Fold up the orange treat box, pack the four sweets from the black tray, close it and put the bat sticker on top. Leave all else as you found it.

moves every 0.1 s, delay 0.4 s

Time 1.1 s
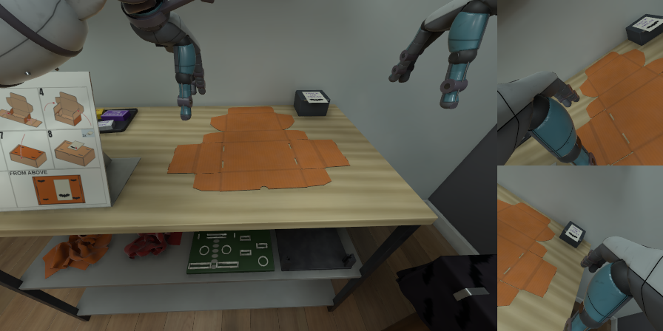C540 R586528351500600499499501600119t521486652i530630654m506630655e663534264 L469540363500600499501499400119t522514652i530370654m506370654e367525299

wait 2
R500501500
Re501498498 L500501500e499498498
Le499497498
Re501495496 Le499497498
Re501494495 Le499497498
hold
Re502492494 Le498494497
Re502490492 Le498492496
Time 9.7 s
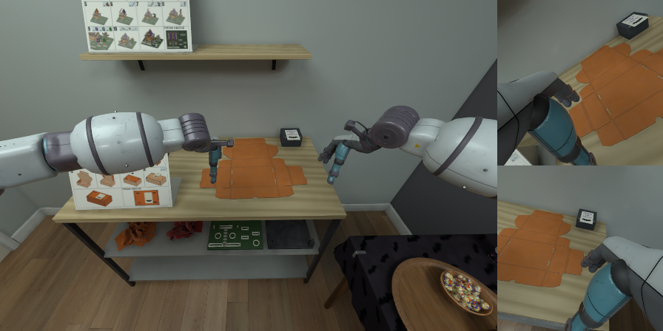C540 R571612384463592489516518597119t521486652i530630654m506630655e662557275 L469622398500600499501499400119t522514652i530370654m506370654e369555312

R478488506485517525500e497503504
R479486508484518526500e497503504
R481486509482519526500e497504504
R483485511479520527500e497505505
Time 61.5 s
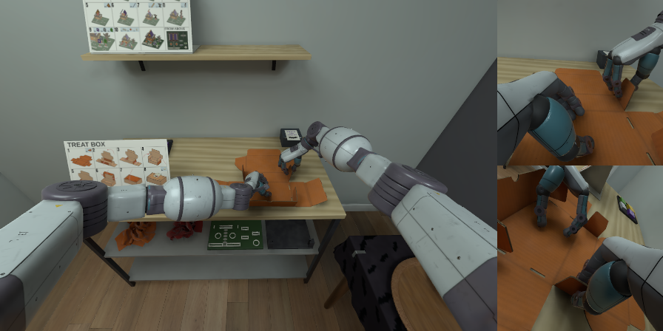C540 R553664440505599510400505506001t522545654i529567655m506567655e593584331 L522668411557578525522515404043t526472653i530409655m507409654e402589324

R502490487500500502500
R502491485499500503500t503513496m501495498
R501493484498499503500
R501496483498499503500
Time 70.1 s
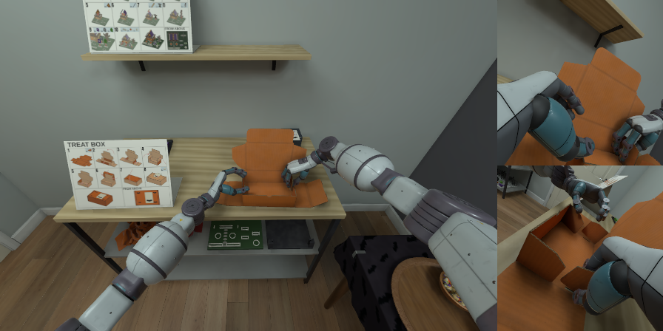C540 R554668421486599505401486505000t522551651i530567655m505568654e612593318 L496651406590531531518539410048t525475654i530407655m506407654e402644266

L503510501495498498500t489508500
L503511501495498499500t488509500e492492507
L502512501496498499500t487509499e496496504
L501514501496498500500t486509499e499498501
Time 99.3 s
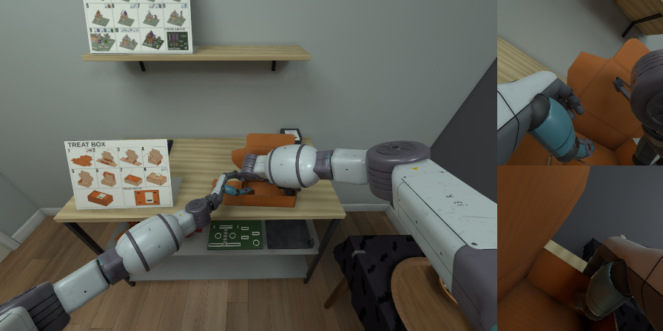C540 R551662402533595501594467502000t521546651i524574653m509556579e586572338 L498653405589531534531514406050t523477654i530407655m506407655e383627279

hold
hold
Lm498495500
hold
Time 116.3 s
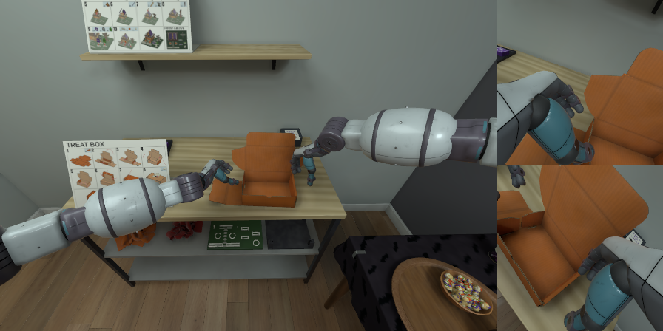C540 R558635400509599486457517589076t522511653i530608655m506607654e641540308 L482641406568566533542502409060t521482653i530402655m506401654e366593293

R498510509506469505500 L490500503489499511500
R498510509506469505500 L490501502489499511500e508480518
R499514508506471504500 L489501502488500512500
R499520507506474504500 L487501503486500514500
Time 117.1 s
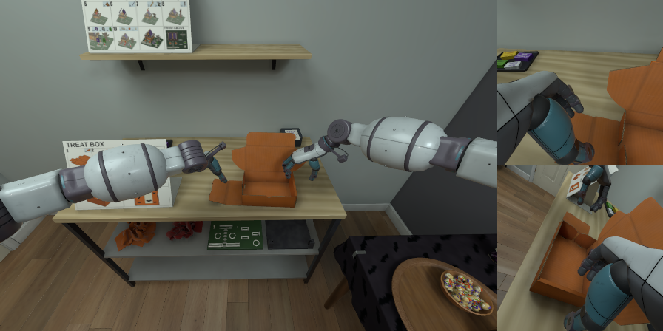C540 R557641406504600506403502525076t522510653i530606655m506607654e639556309 L471640406542590512546490412060t521482653i530402655m506401654e368575306

R499533500 L487508504486487503500
R500528498 L487514503487480496500
R500519500 L487515503489474491500e506510502
R499513501 L488514503490471489500
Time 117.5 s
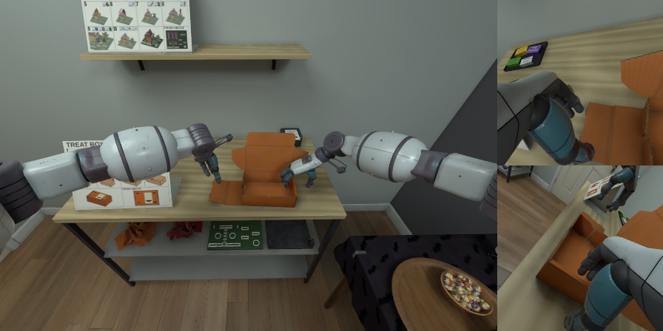C540 R557656407500599510400499507076t522510653i530606655m506607654e633566311 L464642406523597491552480417060t521482653i530402655m506401654e376569315

R499511500 L488516502490470487500
R501511499 L488519501490469486500
L490515503492475489500
Ri501502501 L495508503496487495500
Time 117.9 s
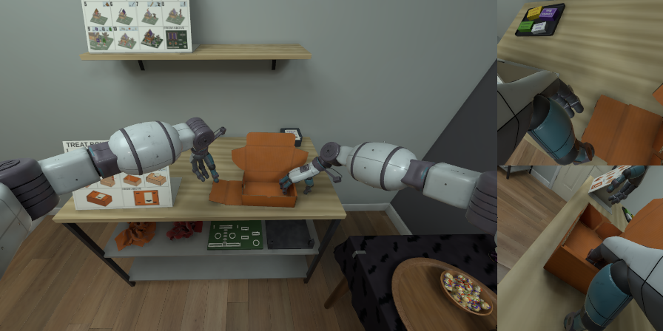C540 R556668408500599511400499508076t522510653i530606654m506607654e630572312 L459647407535591479573460445060t521482653i530402655m506401654e381571319

R501510500i501503501
hold
Ri501504501
hold
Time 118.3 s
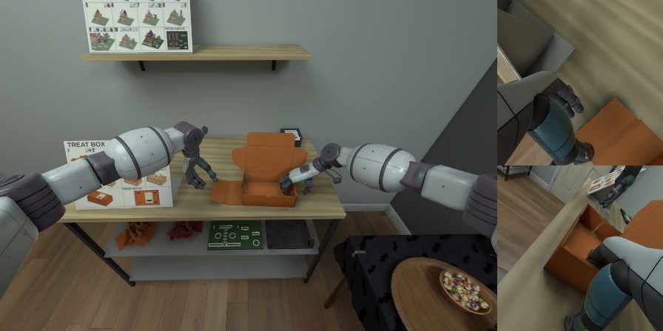C540 R556668409497599511400497508075t522510653i529604654m506607654e630574313 L455653408557581486579441483060t521482653i530402655m506401654e382578317

Ri501504500
L499498503
Ri501505500 L499497503
hold
hold
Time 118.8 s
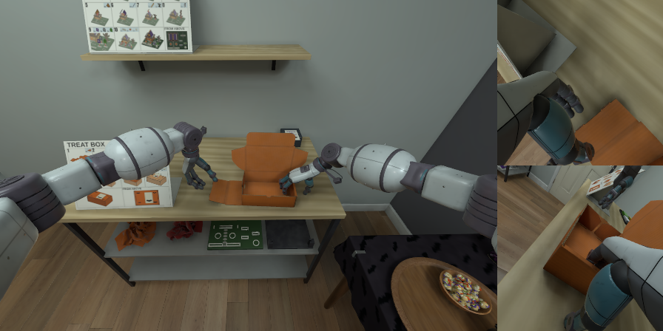C540 R556668409497599511400496508075t522510653i529605655m506607654e630574312 L455653408557581486579441484060t521482653i530402655m506401654e382579317

Ri502505501
hold
Ri502506501 L500503502t500497500i500504500m500503500
L501509503500501499500t500495500i500505500m500505500
Ri501506500 L501514503500501498500i500505500m500505500e502503500
L501516503t500496500i500505500m500505500e502504500
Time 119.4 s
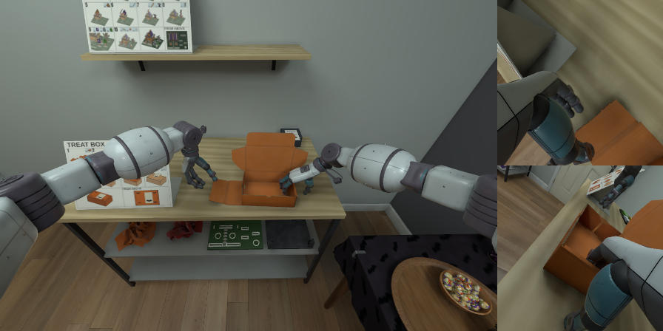C540 R556668409497599511400496508076t522510653i530605655m506607654e630574312 L455652409557581486579441483060t521482653i530402655m506401654e381578317

Ri501506500 L501515503500500499500t500496500i500505500m500505500e503505500
L502516502499500499500t500496500i500505500m500505500
Ri501507500 L502514502t500496500i500505500m500505500
L503515502500500499500t500496500i500505500m500505500
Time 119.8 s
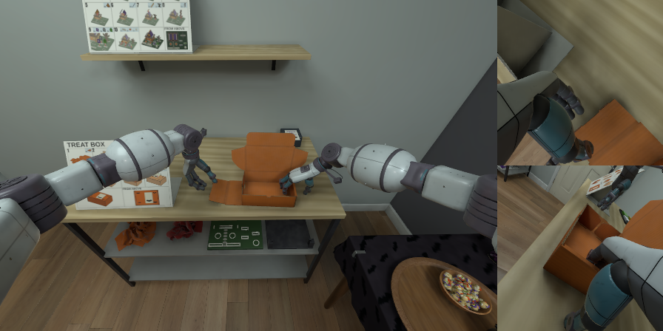C540 R557668409497599511400496508076t522510653i530605655m506607654e630574312 L455656409558580486578440483051t521478653i530407655m506406654e382579317

L505514502t500496500i500505500m500505500
L508511501t500495500i500505500m500505500
L510507501t500495500i500505500m500505500
L511504501t500495500i500505500m500505500
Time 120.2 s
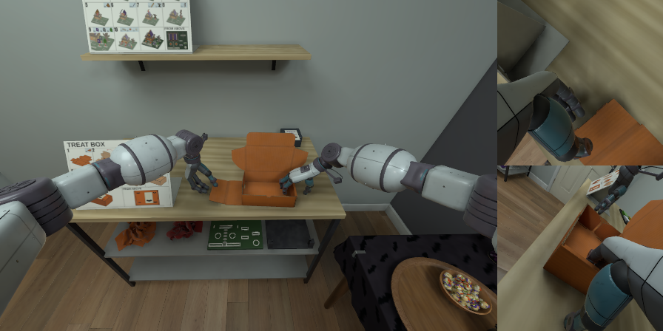C540 R557668409497599511400496508076t522510653i530605655m506607654e630574312 L456663409559579485577439483041t522474653i530413655m506412654e384582317

L511502501500500499500t500495500i500506500m500504500
L509500502t500495500i500506500m500504500
L506498502499500498500t500495500i500506500m500504500
Ri501507499 L505497502499500498500t500495500i500501500m500504501
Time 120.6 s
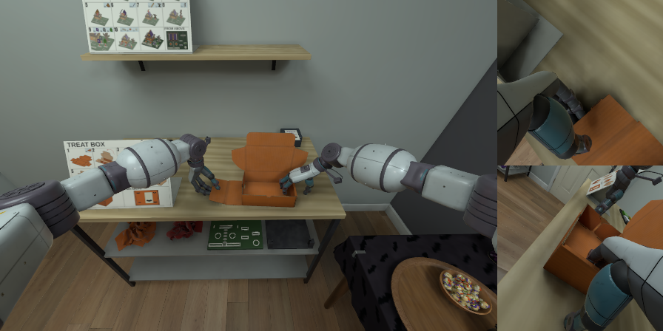C540 R557668409497599511400496508076t522510653i530606655m506607654e630574312 L460666409560579485577438483029t522468653i530419655m506419654e386585317

L504498502500500498500t500495500m500504501
L503498501500500498500t499495500m500505500
Ri501507500 L502499501499499498500t499495500m500506500
L501499501t500495500m500501499
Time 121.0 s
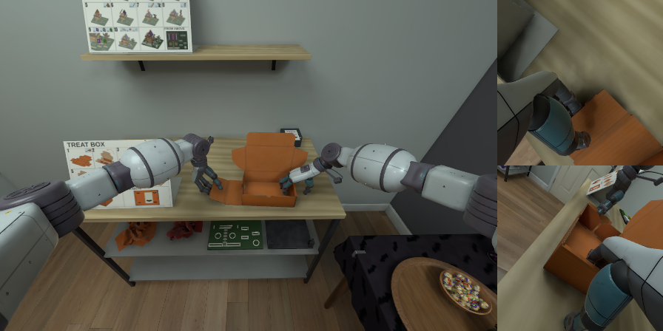C540 R557668409497599511400496508076t522510653i530606655m506607654e630574312 L463666409561578485576437483019t522463653i530425655m506424654e388585318

Ri501507501 L501500501500499499500t500494500
L501500502500498499500t500495500
L501500501t500495500
L502498501500499500500t500498499i500503499m500501499
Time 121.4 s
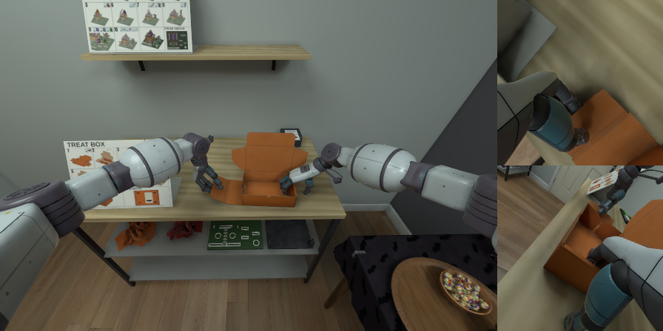C540 R557668409498599511400497508076t522510653i530606654m506607654e630574312 L465664409564576485574435484009t521457654i530424655m506429655e388585318

L504493501501499505500t500495498i500505499m500503499
L508486501502500511500t501491496i500508497m500505498e507485512
L512480501502500514500t501489495i500509497m500505498e512481516
L514480500502500515500t501490496e516482517
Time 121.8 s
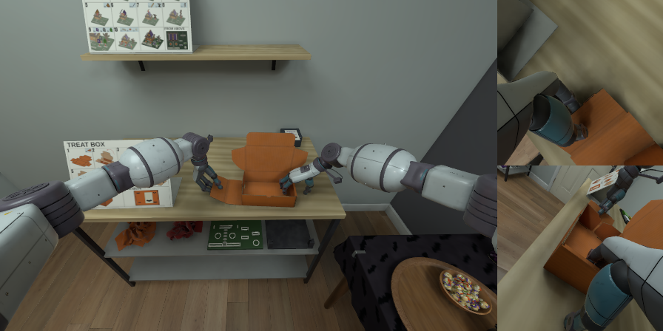C540 R557668409497599511400496508076t522510653i530606655m506607654e630574312 L465664409565575486574434486005t522451654i530425655m506427655e388586318

L515481500502500514500
L515482501502500512500
L516483501502501511500
L516484500501501510500
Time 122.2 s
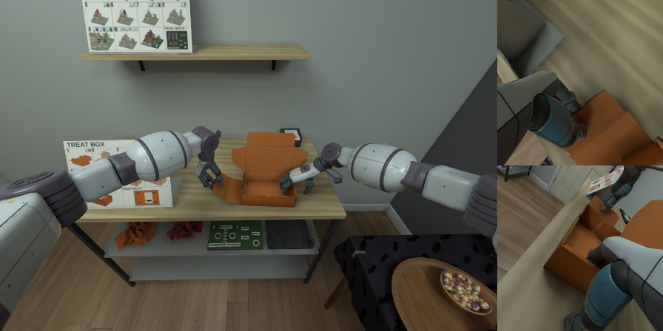C540 R557668408497599511400496508076t522510653i530606655m506607654e630574312 L468658409554583489582445485000t522448652i530428654m506430654e390581321

L518485500501500509500
Ri500506500 L518488501501500508500
L519489501501500506500
L520489500501500505500
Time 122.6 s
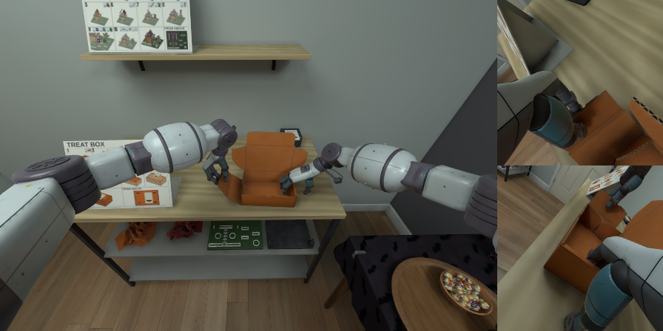C540 R557668408497599511400496508077t522510653i530607655m506607654e630574312 L475649409536593492591463482000t522448652i530428654m506430653e398575328

L521491500501500505500e521492509
L521494500501500505500e522493509
L522495500501501504500e523495508
L522497500500500504500e523498507
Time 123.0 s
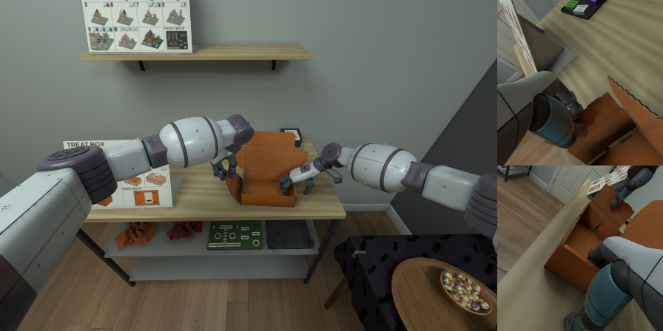C540 R557668408497599511400496508077t522510653i530607655m506607654e630574312 L482644408526596494595474482000t522448652i530428654m506430653e407572332

Ri501505500 L517497501500500503500e518498506
L509500500e508500503
Le501499500
hold
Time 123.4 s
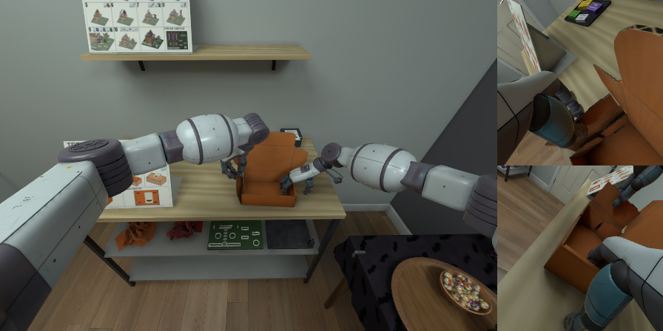C540 R557668409497599511400496508077t522510653i529607655m506607654e630574312 L491641408519598496596481481000t522449652i530428654m506431653e416569336

Ri501504500
L500502501
L501502501t500492497i500506498m500501500
L501501501500501497500t500497499i500502499
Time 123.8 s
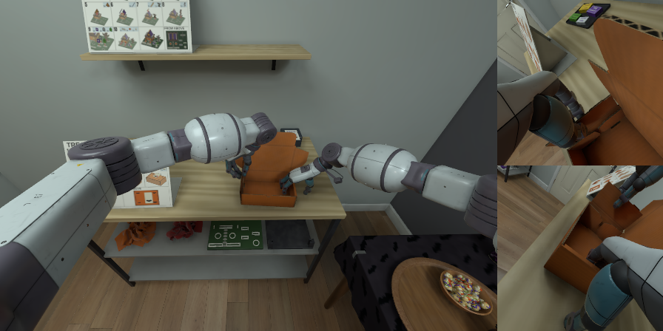C540 R557668408497599511400496508077t522510653i530607655m506607654e630574312 L495640408517599496597483481000t522449652i530428654m506431653e421569338

L502499500499503494500t500501500i500499500m500499500
L505499499498503493500
L508501499498502492500t500501500m500499500
Ri501503501 L512503499498501491500i500500499
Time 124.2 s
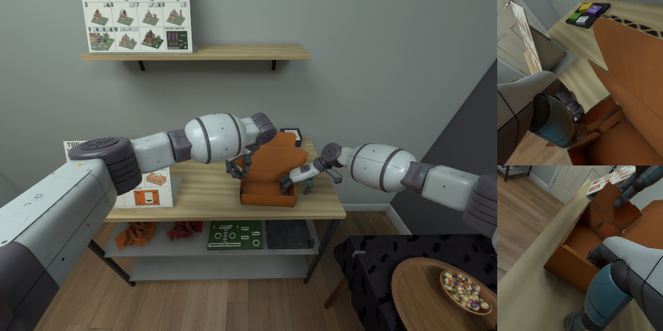C540 R556668409497599511400496508077t522510653i530607654m506607654e630574312 L495641408517598496597482481000t522449652i530428654m506431653e421569338

L516503499497500490500t500502499i500499499m500497499
L519505499497500490500t499507499i500495499m500494499
L520508499498500490500t498511499i500491500m500491500
L520510499498500490500t498514499i500490500m501488500e501509498
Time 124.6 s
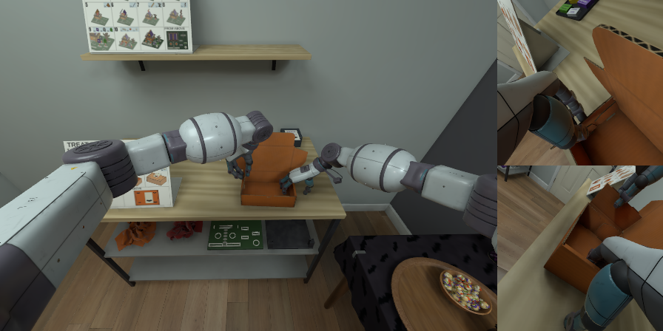C540 R557668409497599511400496508077t522510653i530607654m506607654e630574312 L497640407526596493594473479005t523452653i530425654m506429653e419570337

L518510499498500491500t498516499i499488499m501487501
Ri501504500 L514509500498500493500t500512500i499487499m500490500
L509509501499500495500t500509500i499486498m500491500
L495494502499500497500t501504501i500489499m500495500
